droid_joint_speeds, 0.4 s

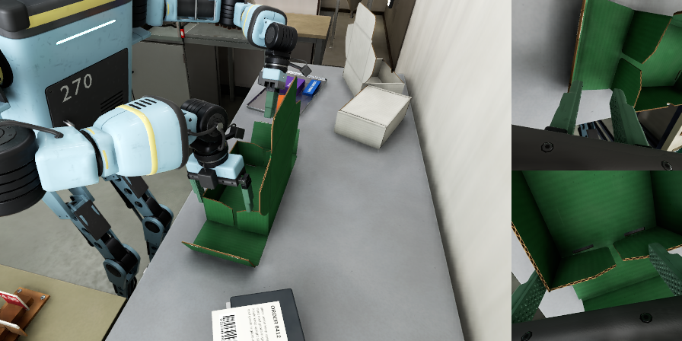R joints 105 27 -100 97 79 -75 -19, 502 -99 77, 14 3 -99, 99 2 14, 110. L joints 90 58 -77 102 100 -69 45, 482 235 115, 5 -46 -88, 8 -88 47, 32. Torso joints 476. Base. Camera 756 -536 600, -29 70 -65, 92 38 1

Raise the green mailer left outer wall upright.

[0.00, 0.00, 0.00, 0.00, 0.00, 0.00, 0.00, 0.01, 0.00, 0.00, 0.02, -0.23, 0.02, -0.11, -0.22, 0.63, 0.000, 0.000, 0.000, 0.000]
